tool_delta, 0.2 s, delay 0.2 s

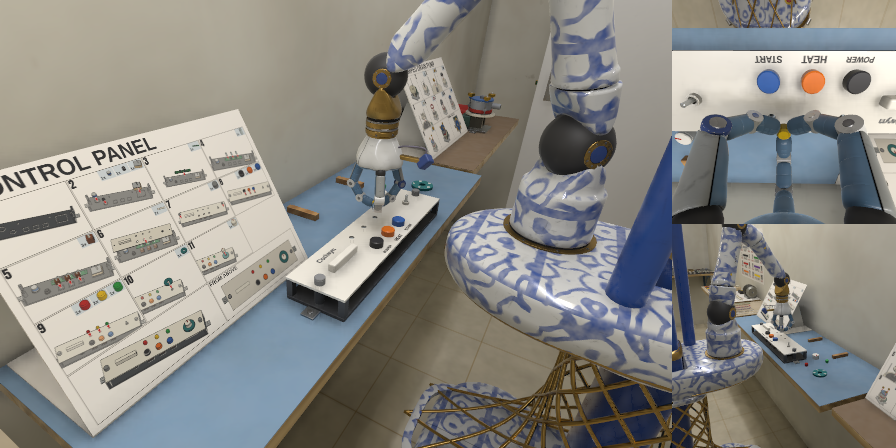R 91 356 733, 1 100 1, -87 1 -49, 10, tips 0 -13 132, 11 6 132, -11 6 132. Base. Camera 433, 2 48 88, 100 -3 0

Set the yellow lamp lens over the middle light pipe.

R510532527498500500490t500504497i493496496m506496496 B500500500
